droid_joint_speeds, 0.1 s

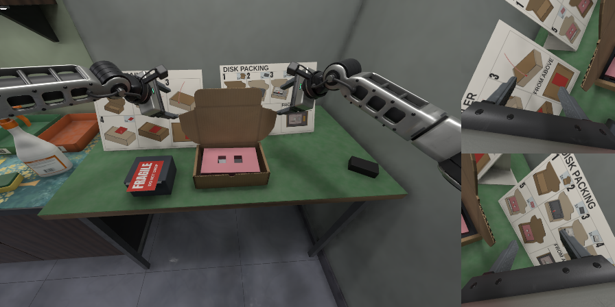R joints 73 40 -61 76 -110 51 -56, 679 -201 203, 70 36 -61, 70 -20 68, 84. L joints 100 44 -106 84 -106 33 -29, 663 187 203, 73 -30 -61, -68 -26 -69, 84. Torso joints 381. Base. Camera 123 -2 460, 74 -2 -68, -3 -100 0

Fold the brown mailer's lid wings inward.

[-0.07, 0.16, -0.09, 0.61, -0.46, 0.12, 0.67, 0.24, 0.02, 0.04, 0.02, 0.43, -0.50, 0.17, 0.61, 0.24, 0.000, 0.000, 0.000, 0.00]
